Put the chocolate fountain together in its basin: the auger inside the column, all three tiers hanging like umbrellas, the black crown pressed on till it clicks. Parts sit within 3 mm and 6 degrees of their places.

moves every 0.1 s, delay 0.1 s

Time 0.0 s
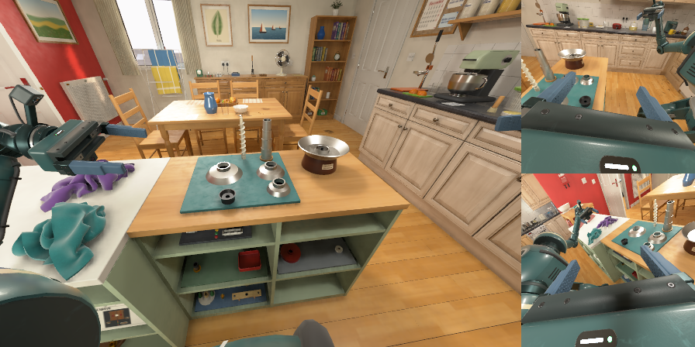C535 R578519296411524538542513590110e626571237 L436541331597517515512518402110e383584268 E514535

hold
R500498500 L500498500
R500491500e500491500 L500491500e500491500
R500483500e500483500 L500483500e500482500
R500476499e500477500 L500476499e500477500
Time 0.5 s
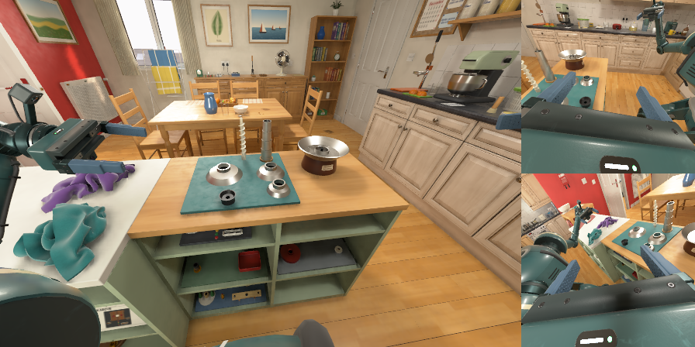C535 R578517296411524538542513590110e626570237 L436539331597517515512518402110e382584268 E514535

R500473500e501474502 L500473500e499475502
R500475500e501476501 L500475500e499476501
R500478500e500479500 L500479500e500479500
R500479500e500479500 L500479500e500479500
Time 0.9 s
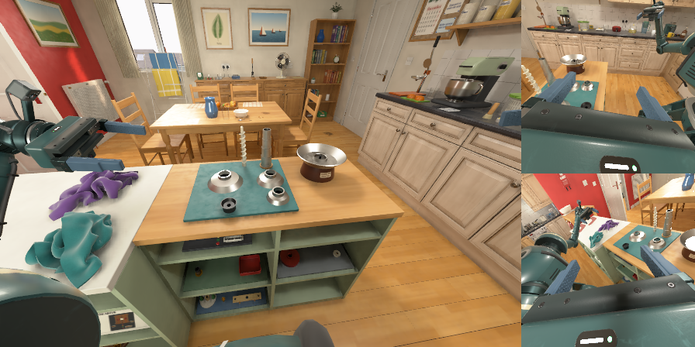C535 R578514299410525537541513590110e628567241 L436536332597517516513518402110e383581270 E514535

R500481500e500481499 L500481500e501480499
R500487500e499486497 L500487500e502484498
L500495500
hold
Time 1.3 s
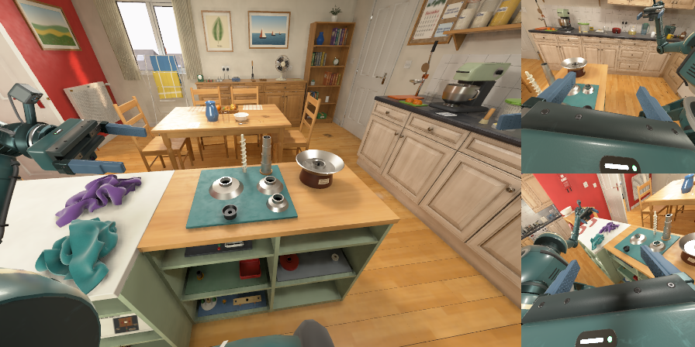C535 R578518299410524537541513590110e627570241 L435540332597517516513518402110e383583269 E514535

hold
hold
hold
B501501502
B507503512
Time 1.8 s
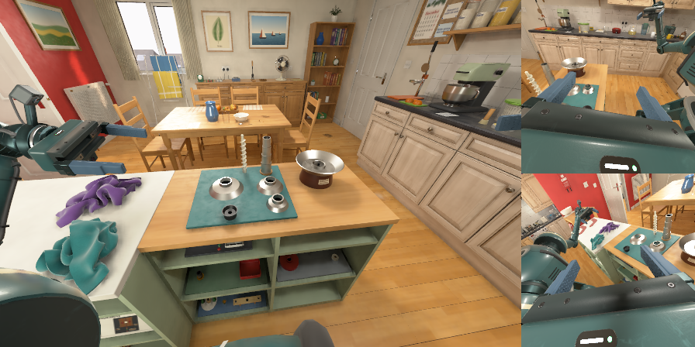C535 R578518299410524537541513590110e627570240 L435540332597517516513518402110e383584269 E514535

B516507528
B525512544
B532517557
B537519565
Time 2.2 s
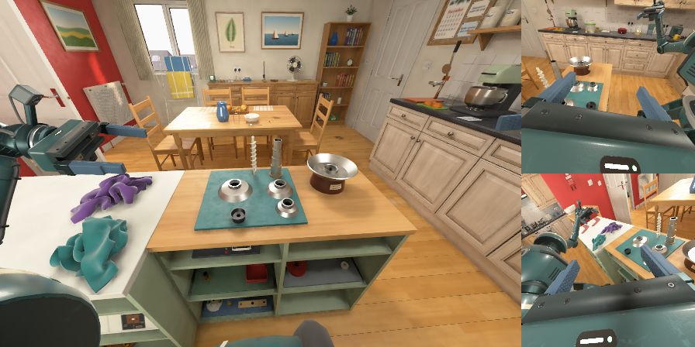C535 R576519305410524536540513591110e625571248 L433541337597517518515518403110e381584273 E514535

B538520568
B536519565
B532517558
B526513546
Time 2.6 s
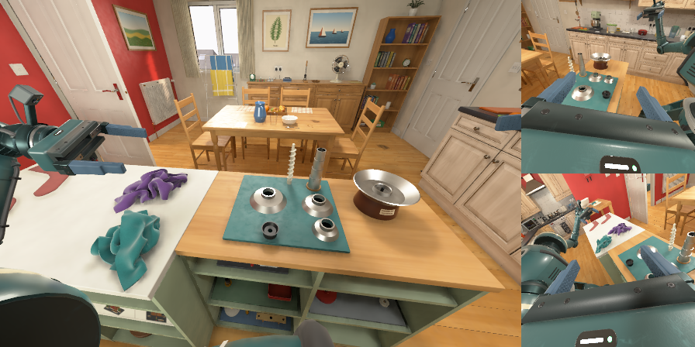C535 R574517301409525534538513591110e624569243 L431539330597517519516518403110e380582265 E514535

B518509531
B508504514
hold
hold
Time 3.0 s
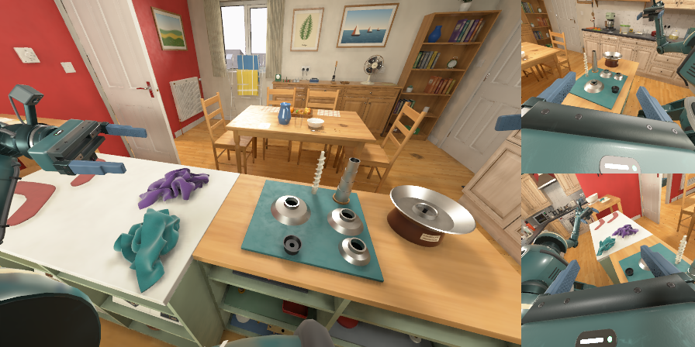C535 R576517298410525537541513590110e625569239 L434539331597516516513517402110e382583268 E514535

hold
hold
hold
hold
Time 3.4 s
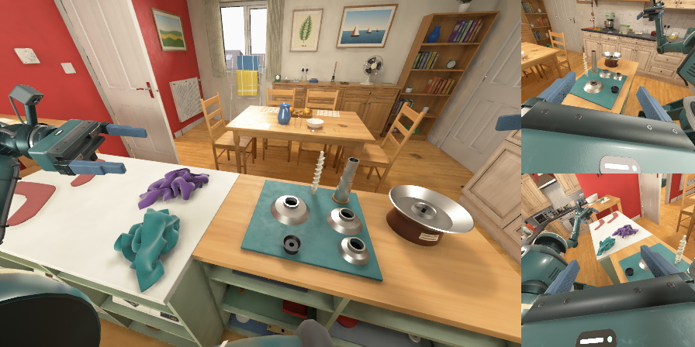C535 R576517298411525537541513590110e625569239 L434539331597517516513518402110e382583268 E514535

E499500
E484502
E455504
E422507
E396509
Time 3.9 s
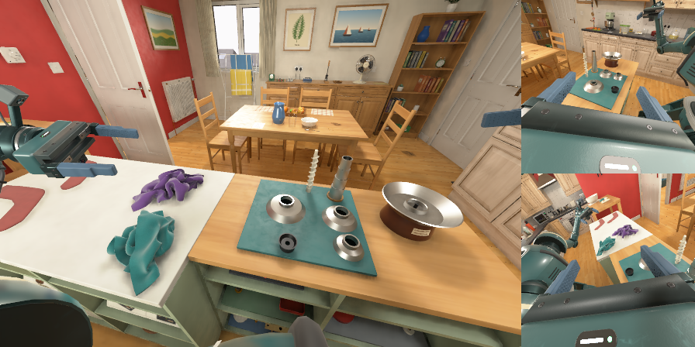C535 R574517300409525535538513591110e625569243 L431539329597517519516518403110e381583265 E511535

E389510
E401509
E432507
hold
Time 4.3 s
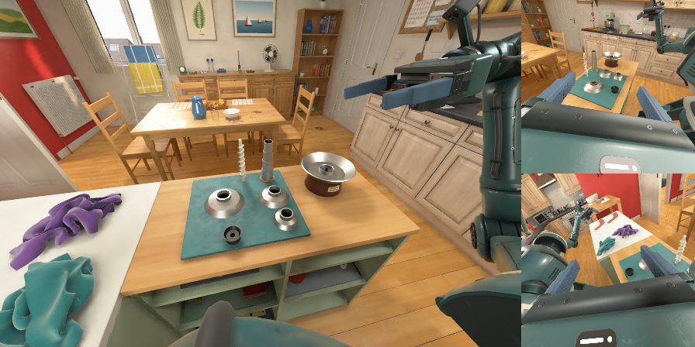C537 R542517324403524496499513599110e611569292 L399539294581517556553518417110e378582215 E486537

hold
hold
hold
hold
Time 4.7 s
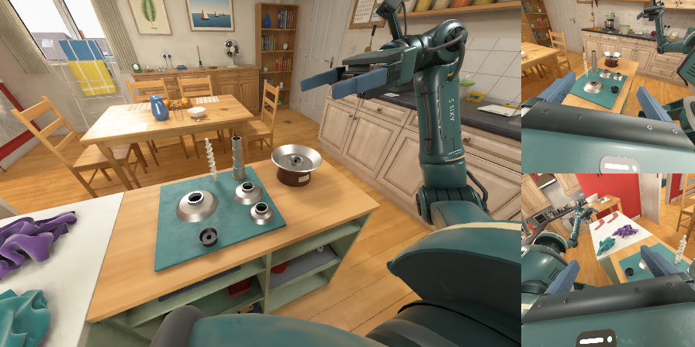C538 R523517329405524480482513598110e597568309 L387539275571517569566518427110e380582194 E478538

hold
R493505506500503499497
R484512514500507498490
R475518522500510496500
R469523528500513495494
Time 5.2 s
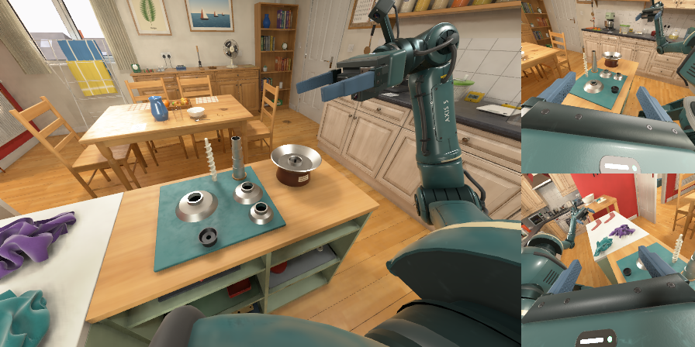C538 R520519332405526484487513598100e596569309 L387538275571517569567518428110e380582193 E478538

R466525531501515495500
R465526532501515495493
R465526533501516494500
R465527533501516494493
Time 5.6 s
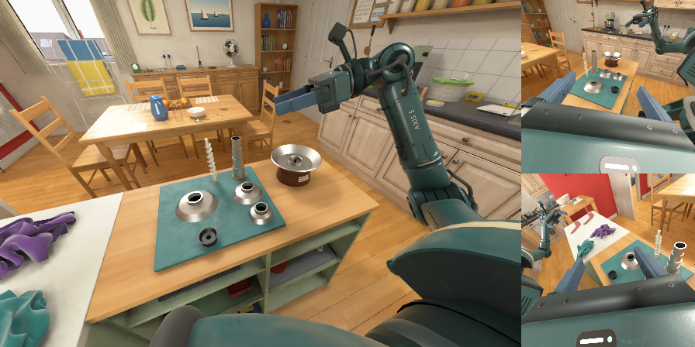C538 R506529344406533503507513599087e593569311 L387538275571517569567518428110e380582193 E478538

R466527533501516495500e480504510
R466526532500516495493
R466526532500516495500
R466526532501516495494
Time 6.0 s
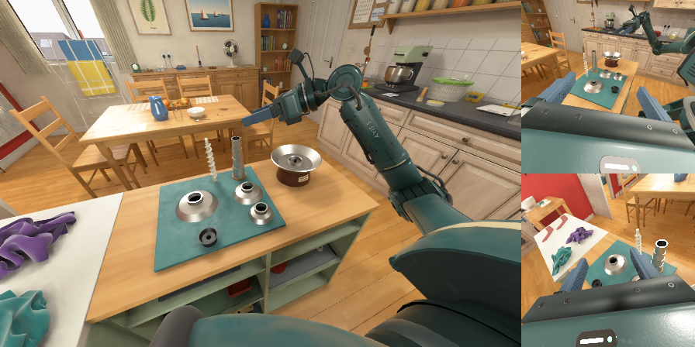C538 R491540358412540524530511595073e585571315 L387539275571517569567518428110e380582193 E478538

R467526532501516495500
R466527533501516494493
R467526532501516494500
R467526531501516495494
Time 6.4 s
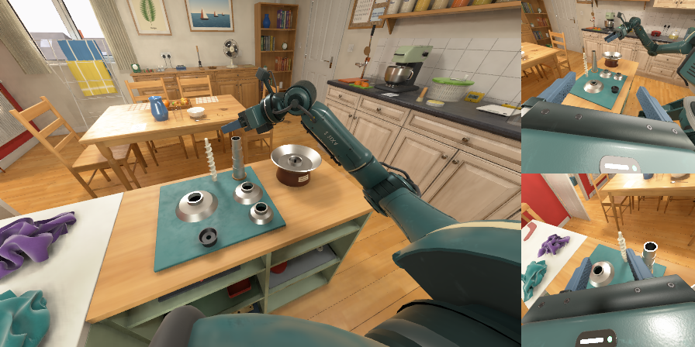C538 R476551372423547543552507585060e573571320 L387539275571517569567518428110e380582193 E478538

R468526531500516495500
R470524529500515495496
R476519523501512496500
R483514517501509497500
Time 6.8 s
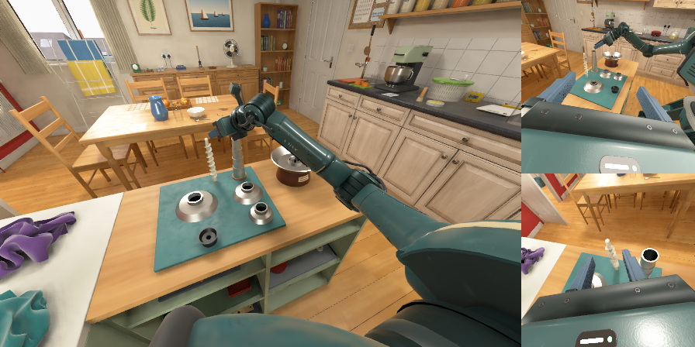C538 R462562385437552558569503572050e556571324 L387539275571517569567518428110e380582193 E478538

R491507510
hold
hold
R500500500
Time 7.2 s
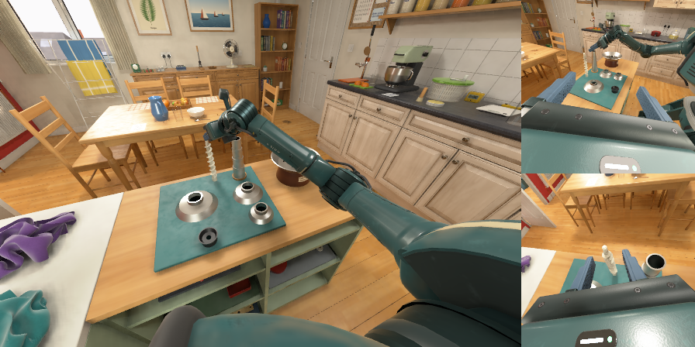C538 R458565390443553563575500566050e549571324 L387539275571517569567518428110e380582193 E478538

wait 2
R495505504500500500497
R489510508500500500494
R484513511
R482514513500500500495
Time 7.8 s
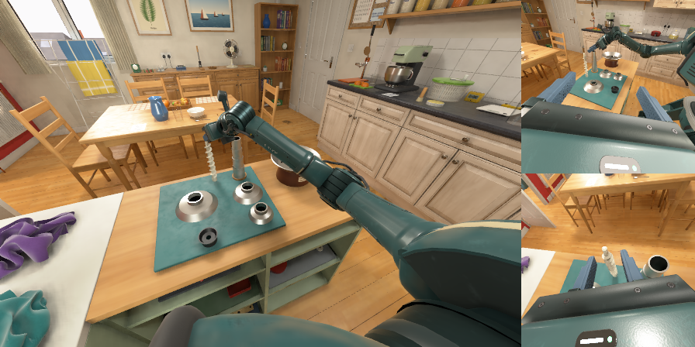C538 R455568392444553563575500566044e547571324 L387539275571517569567518428110e380582193 E478538

R483514513
R485513511500500500497
R490510508
R494507506
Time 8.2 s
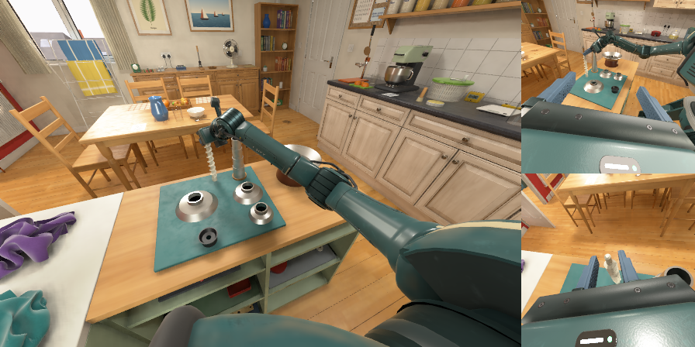C538 R448573397444553563575500566036e539570323 L387539275571517569567518428110e380582193 E478538

hold
hold
hold
R500500500500501500464
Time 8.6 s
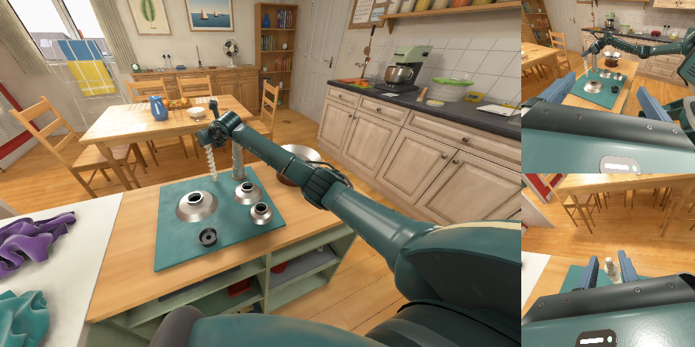C538 R447575399444553563575500566036e537570323 L387539275571517569567518428110e380582193 E478538

hold
hold
hold
hold
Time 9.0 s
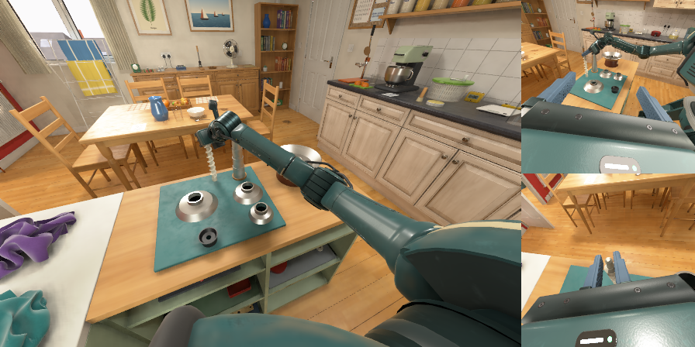C538 R447575399444553564575500566015e537570323 L387539275571517569567518428110e380582193 E478538

hold
hold
hold
R500490500
R501478500
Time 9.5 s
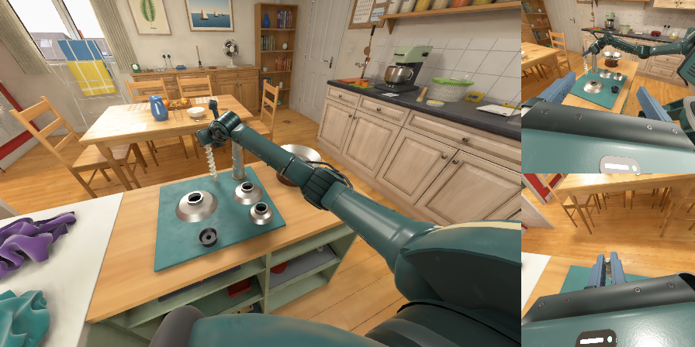C538 R447575399444553564575500566010e537570323 L387539275571517569567518428110e380582193 E478538

R508467495500501500500
R517465488500503500500
R529471480500506500500
R539481475500508500500e529510500
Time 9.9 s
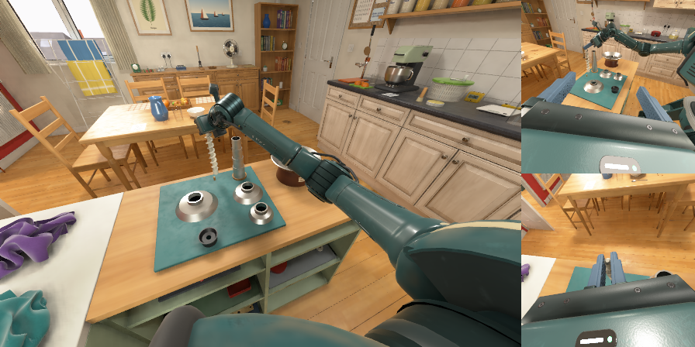C538 R452562395446553565577500564010e540566325 L387539275571517569567518428110e380582193 E478538

R544486474500509500500
R546487475500510500500
R548487478499510499500
R550487484499510499500
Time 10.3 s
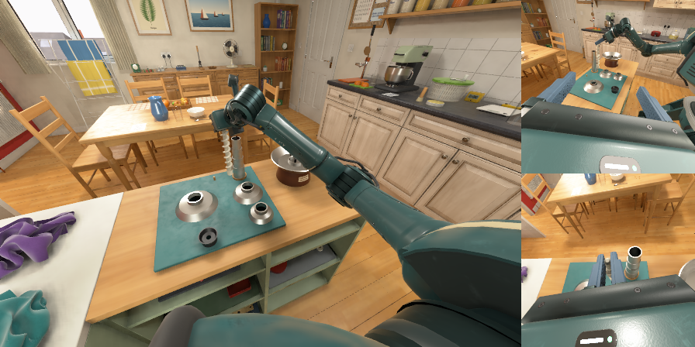C538 R471556384455553572585500552010e553569325 L387539275571517569567518428110e380582193 E478538

R552486490500510500500
R554487494500510500500
R554487499499509499500
R553487502499508499500
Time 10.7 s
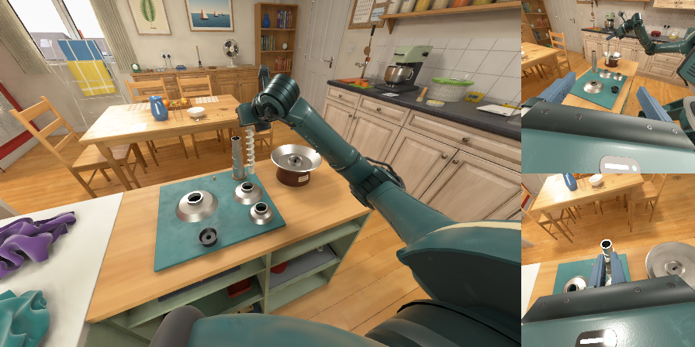C538 R493550379466553578592500540010e567569323 L387539275571517569567518428110e380582193 E478538

R552487505500508500500
R550488507500508500500
R541490506500507500500
R529493504500505500500
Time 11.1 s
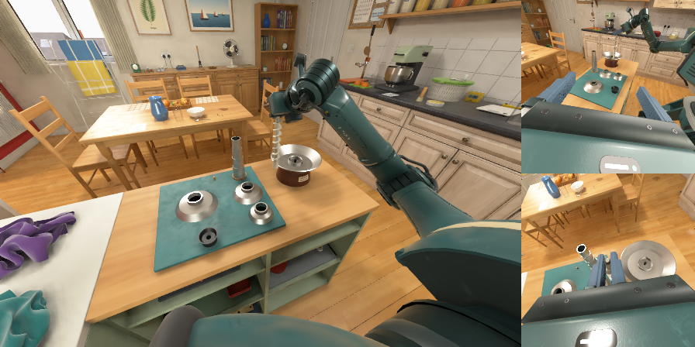C538 R516544382476554581596500528010e583565319 L387538275571517569567518428110e380582193 E478538

R515496503
R505499501
hold
hold
hold
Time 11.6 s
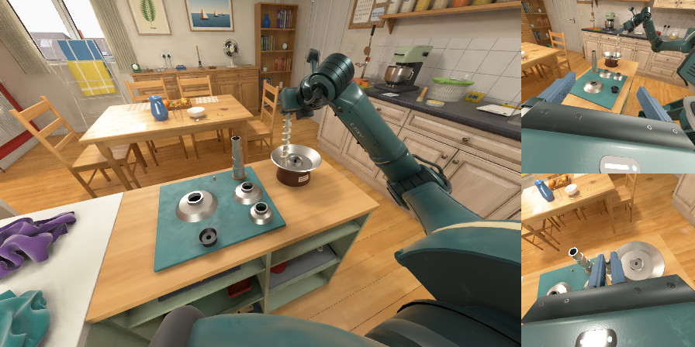C538 R520543382478554581596500526010e585565318 L387539275571517569567518428110e380582193 E478538

R506501510
R512503520
R518506529
R520506532
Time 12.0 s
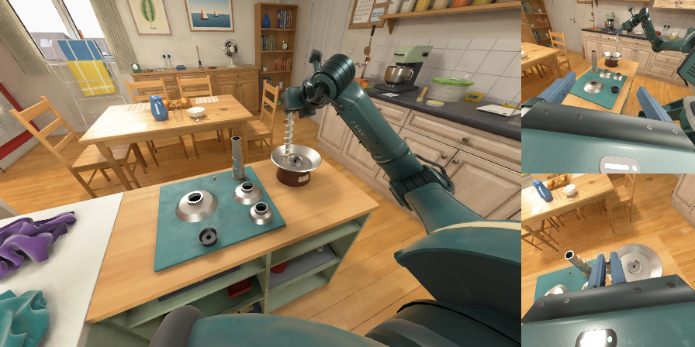C538 R523544388478554581596500526010e586565317 L387539275571517569567518428110e380582193 E478538

R521506534
R521506534
R520507532
R519507529
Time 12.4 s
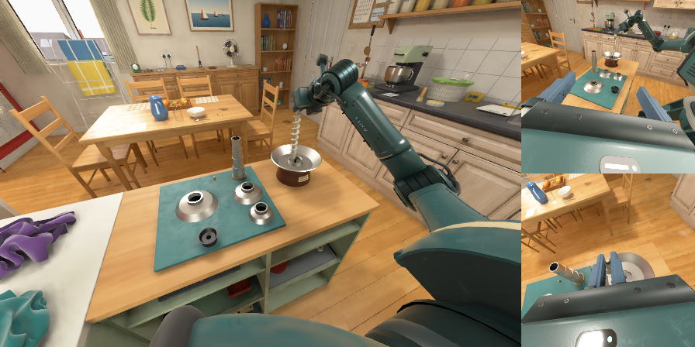C538 R532547402478554581596500526010e588564316 L387539275571517569567518428110e380582193 E478538

R512509518
R505511508
R502511502
R500509500
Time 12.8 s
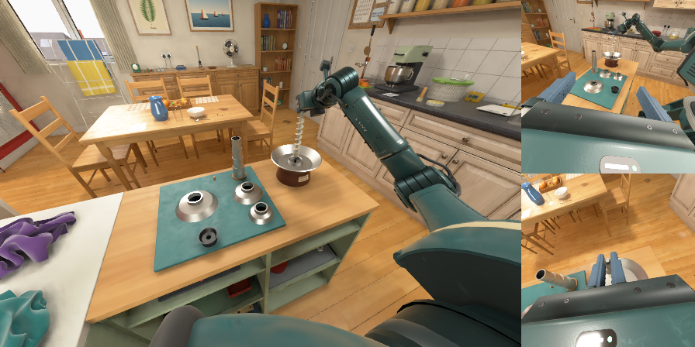C538 R537551409478554581596500526010e588565316 L387539275571517569567518428110e380582193 E478538

R500509500
R500509500
hold
hold
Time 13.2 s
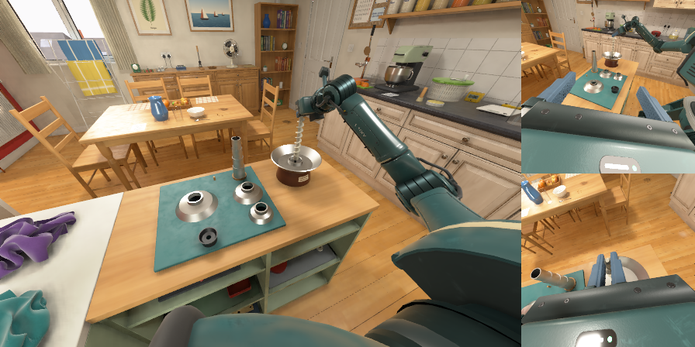C538 R537555409478554581596500526010e589566315 L387539275571517569567518428110e380582193 E478538

hold
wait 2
R500503499
R500506499
R500508499
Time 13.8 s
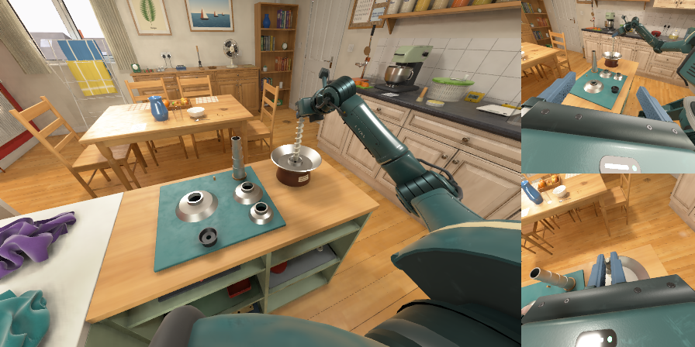C538 R537556409478553582596500526010e589567315 L387539275571517569567518428110e380582193 E478538

R500507499
hold
R500502500499500500531
hold
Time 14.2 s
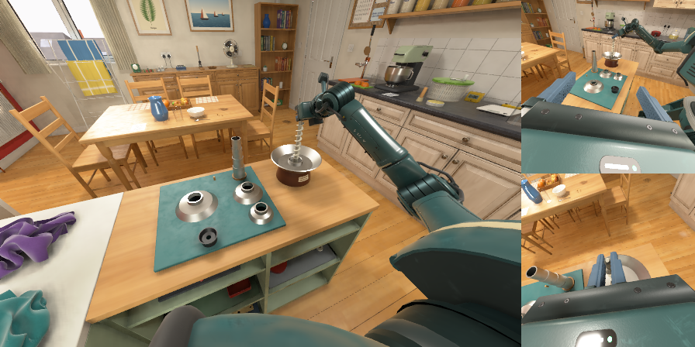C538 R537558409478553582596500526012e590568314 L387539275571517569567518428110e380582193 E478538

hold
hold
hold
hold
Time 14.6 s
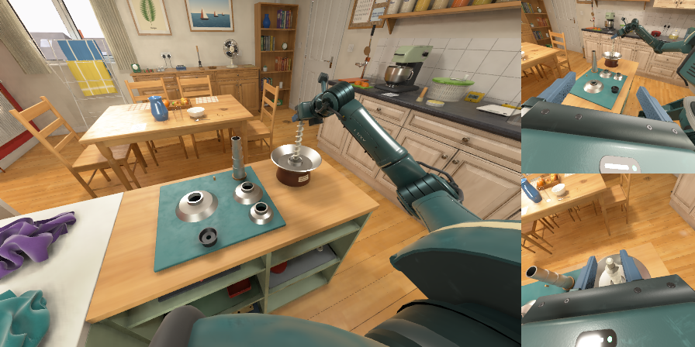C538 R537559409478554581596500526041e590568314 L387539275571517569567518428110e380582193 E478538

hold
hold
R502498490
R503498480500500500504e511504491
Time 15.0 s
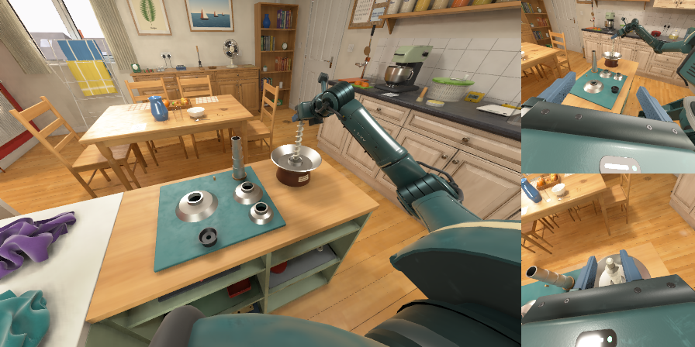C538 R537558409478554581596500526041e590568314 L387539275571517569567518428110e380582193 E478538

R497500471500499500500
R486505466500496500509
R472511471500493500500
R460516480500491500507
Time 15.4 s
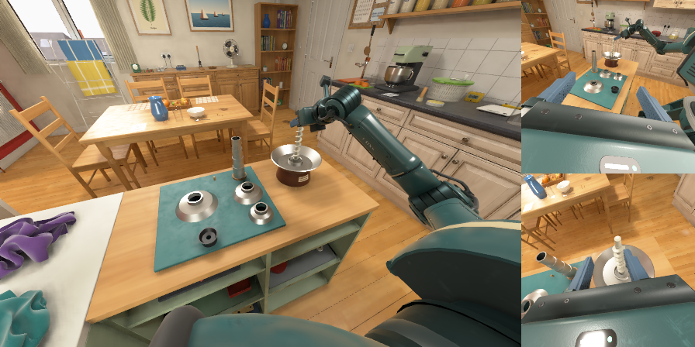C538 R533559396475553581595500530055e595570309 L387539275571517569567518428110e380582193 E478538

R453519490500491500500
R452519496499492500506
R451519499499492500500
R452518501500493500504
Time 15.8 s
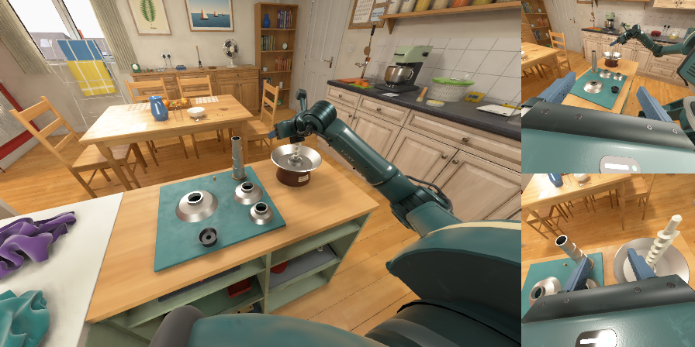C538 R514567392465554577591500542067e588575311 L387539275571517569567518428110e380582193 E478538

R453519503500494500500
R453518505500494500506
R455518505500494500500
R458517505501494500503
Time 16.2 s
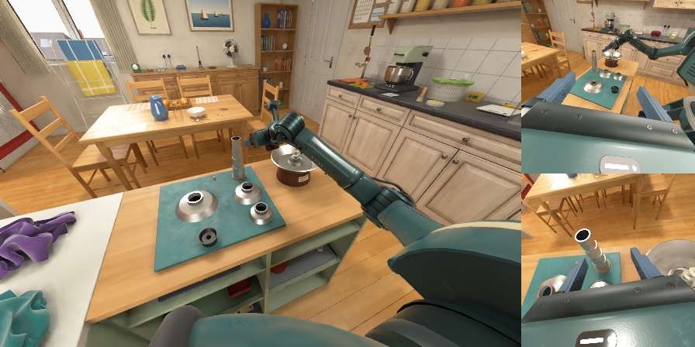C538 R493575394458554573587500550077e574579316 L387539275571517569567518428110e380582193 E478538

R466513504501495500500
R475510503500496500500
R487505501
hold
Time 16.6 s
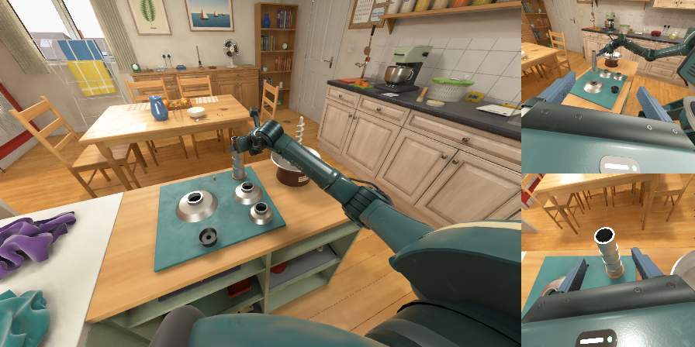C538 R480580396453554570583500556080e564581318 L387539275571517569567518428110e380582193 E478538

hold
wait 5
R501500500
hold
hold
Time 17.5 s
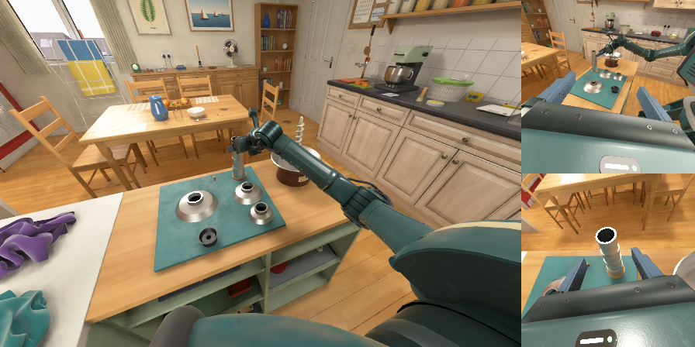C538 R480580396453554570583500556080e563581318 L387539275571517569567518428110e380582193 E478538

hold
R497506505500500500497
R494513510500500500493
R492519514
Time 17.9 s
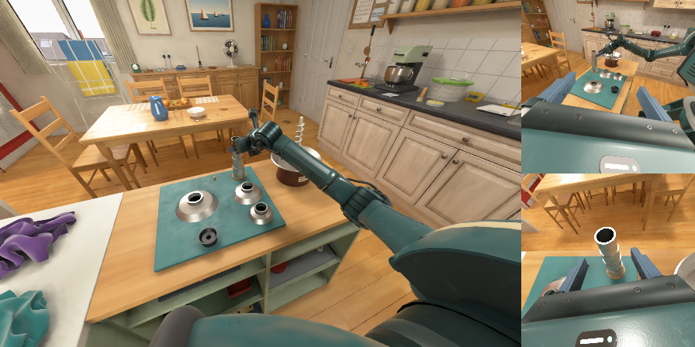C538 R479582397453554570583500556074e563581318 L387539275571517569567518428110e380582193 E478538

R492521515500500500496
R492521514
R492518513500500500497
R494513509
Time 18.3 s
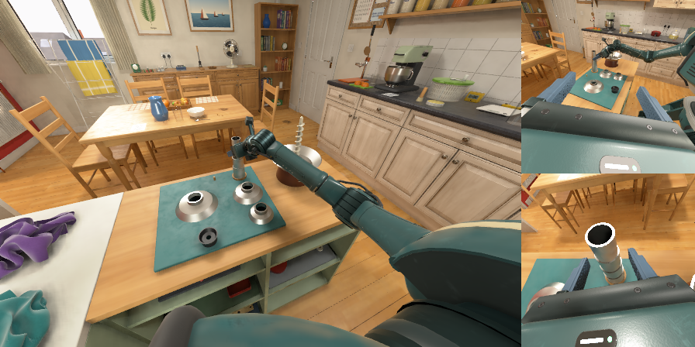C538 R475590403453554570583500556066e558582318 L387539275571517569567518428110e380582193 E478538

R496509506
hold
hold
hold
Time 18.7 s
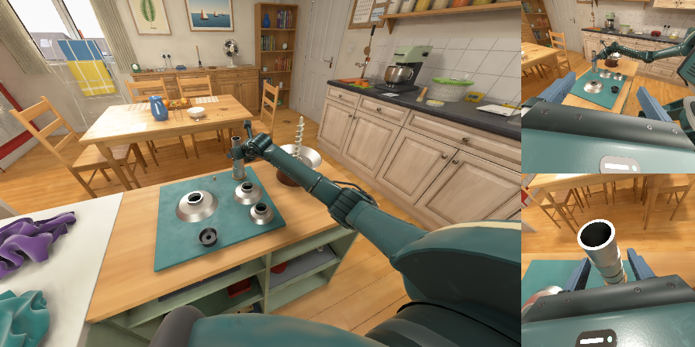C538 R474593406453554570583500556066e555582318 L387539275571517569567518428110e380582193 E478538

R500500500500500500465
hold
hold
hold
hold
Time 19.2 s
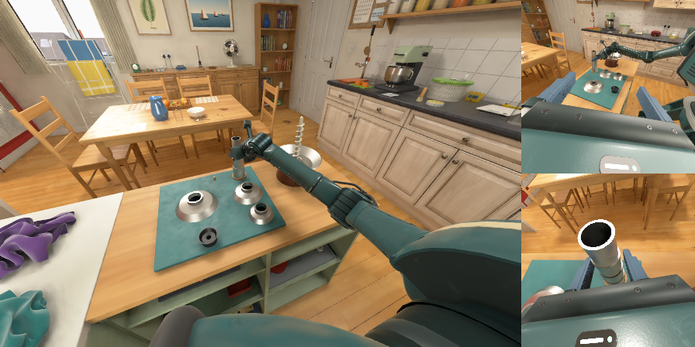C538 R474593406453554570583500556048e555582318 L387539275571517569567518428110e380582193 E478538

hold
hold
hold
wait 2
R500489500
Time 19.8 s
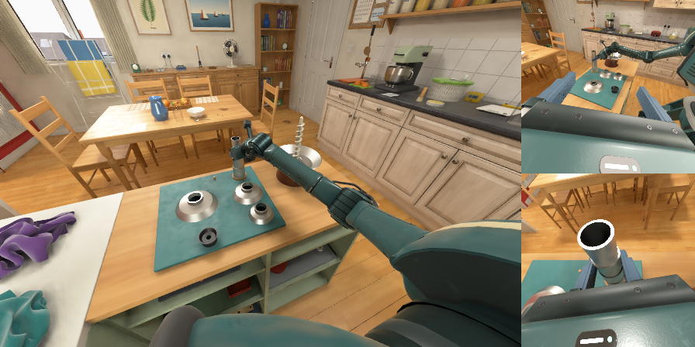C538 R474593406453554570583500556040e555582318 L387539275571517569567518428110e380582193 E478538

R501477501
R505461501501501500500
R511453501500502501500
R519449502500503501500
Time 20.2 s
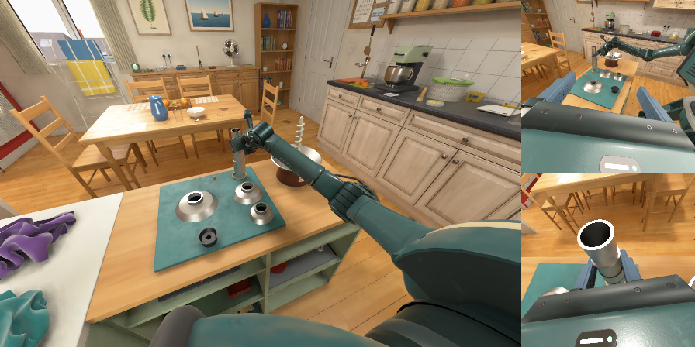C538 R475582406454554570584500555040e555579320 L387539275571517569567518428110e380582193 E478538

R527452503500504500500
R530454502500505500500
R531453503500506500500
R530453502500506500500
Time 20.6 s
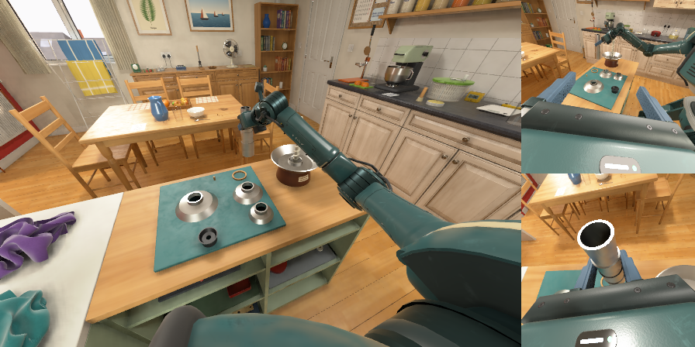C538 R487562406458554573587500550040e560571323 L387539275571517569567518428110e380582193 E478538

R530453503500505500500
R531454503500505500500
R532454503500505500500
R532456502500505500500
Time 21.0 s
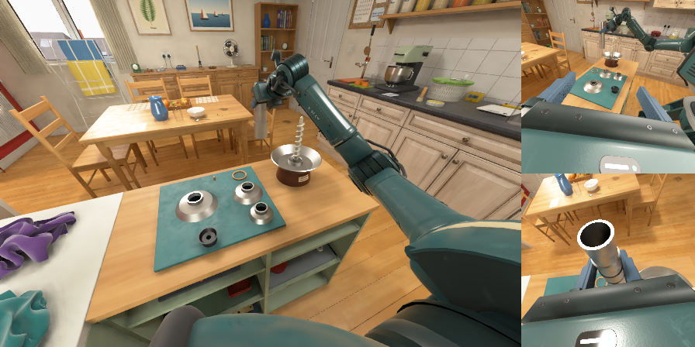C538 R500542407464555576591500542040e564561326 L387539275571517569567518428110e380582193 E478538

R534457502500505500500
R539460503500506501500
R542466503500506501500
R547475503500506500500
